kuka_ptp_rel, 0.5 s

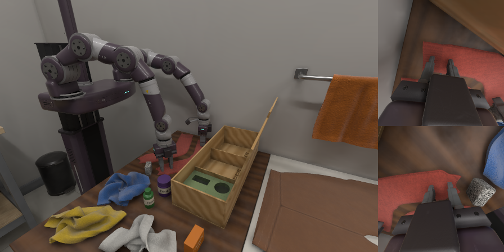R joints -11 60 33 70 -1 17 57, 463 -111 15, 1 0 -100, -71 -71 0, 33. L joints -3 81 7 56 -1 35 12, 567 164 17, 1 0 -100, 14 -99 0, 33. Torso joints 825. Base. Camera 797 -722 532, -31 86 -41, 94 34 -1

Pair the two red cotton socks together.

R: PTP_REL {A1 -0.03, A2 0.71, A3 -0.24, A4 -0.64, A5 0.04, A6 0.24, A7 -0.01}
L: PTP_REL {A1 -0.04, A2 1.31, A3 -0.33, A4 -1.27, A5 0.02, A6 0.35, A7 0.02}
